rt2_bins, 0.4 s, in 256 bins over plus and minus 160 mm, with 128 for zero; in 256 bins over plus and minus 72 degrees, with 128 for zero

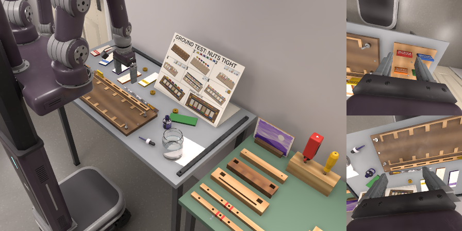R 327 -125 1022, 0 0 -100, 0 100 0, 94. L 227 328 892, 0 -1 -100, 0 100 -1, 59. Base. Camera -353 -1056 1828, 54 50 -68, 70 -72 2

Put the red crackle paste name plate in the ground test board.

0 128 128 128 128 128 128 0 129 128 107 129 128 129 95 128 128 128
